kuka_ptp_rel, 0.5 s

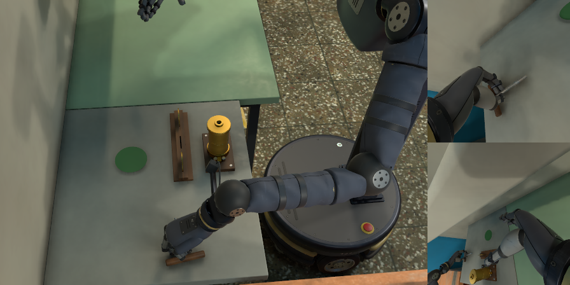R joints 38 34 -27 105 -117 58 -93, 601 -81 254, 7 96 -29, 91 -18 -38, 96, tips 15 -12 123, 21 106 124, 4 106 125, -13 107 122, -28 104 102. L joints 22 41 -3 76 40 -63 -1, 593 489 19, 0 0 -100, -99 -11 0, 5, tips 16 -39 122, 23 -59 124, 6 -58 124, -10 -42 56, -22 -42 51. Torso joints 722. Camera 593 1014 1057, -8 -62 -78, -99 11 1

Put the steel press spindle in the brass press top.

R: PTP_REL {A1 -0.04, A2 0.04, A3 0.03, A4 0.13, A5 -0.02, A6 0.01, A7 0.07}
L: PTP_REL {A1 -1.22, A2 2.41, A3 2.09, A4 6.05, A5 3.88, A6 -2.57, A7 -1.20}
L: GRIP(0.0)
L: SET_thumb({thumb_x 0.9, thumb_y -1.0, thumb_z -1.0})
L: SET_index({index_x -0.2, index_y 1.4, index_z 0.0})
